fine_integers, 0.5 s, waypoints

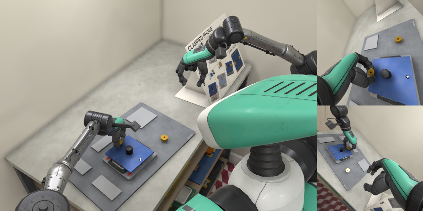R 467 -160 251, 1 0 -100, 84 54 1, 34, tips 15 22 124, 24 71 125, 6 72 125, -10 41 66, -21 39 60. L 558 97 61, 0 1 -100, -67 74 1, 21, tips 15 -29 124, 23 -65 125, 6 -65 126, -10 -42 56, -22 -42 51. Base. Camera -58 425 795, 59 -49 -64, -65 -76 -1
46717,-15990,25121,15068,27500,92,3409,1508,2230,12427,2379,7126,12527,598,7152,12493,-981,4061,6597,-2141,3884,5959,55844,9714,6126,-11236,29285,140,2084,1508,-2933,12413,2345,-6497,12550,647,-6537,12557,-1011,-4195,5632,-2194,-4211,5090,0,0,0

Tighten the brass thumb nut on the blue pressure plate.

46718,-16010,25104,15069,27503,85,3386,1524,2173,12431,2376,7130,12525,599,7156,12490,-983,4064,6597,-2119,3880,5966,56063,9923,6072,3513,31292,196,601,1450,-3969,12127,2263,-5960,12414,640,-5849,12357,-1053,-4156,5681,-2163,-4224,5061,3,2,0
